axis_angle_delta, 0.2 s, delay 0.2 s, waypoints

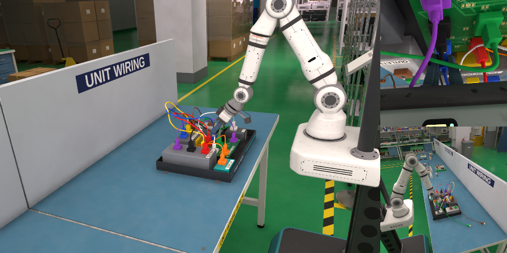R 520 37 76, 58 1 -82, -1 100 0, 14. Base. Camera 64 1320 636, 38 -85 -37, -92 -40 -4

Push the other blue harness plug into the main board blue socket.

position: 0.3 0.0 -0.2; rotation: 0.53 -0.82 -0.20 0.9; gripper: 0.0
base: 0.0 0.0 0.0
